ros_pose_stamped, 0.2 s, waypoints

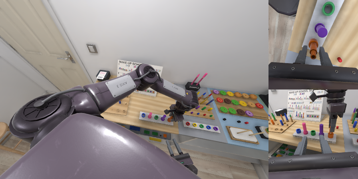R 302 -104 143, 71 67 -22, 69 -73 0, 33. L 480 -66 83, -1 0 -100, 78 63 -1, 33. Base. Head 34 53. Camera 117 38 769, 50 34 -80, 55 -83 0
right_pose: {position: {x: 0.3022, y: -0.1043, z: 0.1429}, orientation: {x: -0.726, y: -0.288, z: -0.579, w: 0.232}}
right_gripper: {position: 0.0335}
left_pose: {position: {x: 0.4804, y: -0.0658, z: 0.0826}, orientation: {x: -0.430, y: -0.903, z: 0.003, w: 0.006}}
left_gripper: {position: 0.0328}
base: {forward: 0.0000, left: 0.0000, turn_left: 0.000}
head: {pan: 0.587, tilt: 0.921}

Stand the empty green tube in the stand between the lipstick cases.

right_pose: {position: {x: 0.3023, y: -0.1041, z: 0.1428}, orientation: {x: -0.726, y: -0.289, z: -0.579, w: 0.231}}
left_pose: {position: {x: 0.4819, y: -0.0656, z: 0.1067}, orientation: {x: -0.430, y: -0.903, z: 0.002, w: 0.006}}
